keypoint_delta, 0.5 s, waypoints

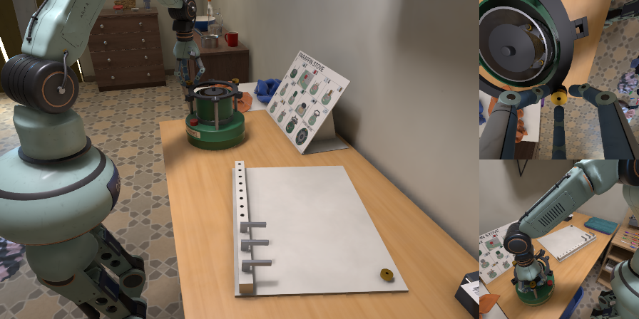R -195 423 1241, 0 100 0, -99 0 13, 36, tips 0 -26 147, 23 13 146, -23 13 146. Base. Camera 644, 0 53 85, 100 1 0

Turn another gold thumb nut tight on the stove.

R500500500483500554516500446t500500500i500500500m501500500 B500500500
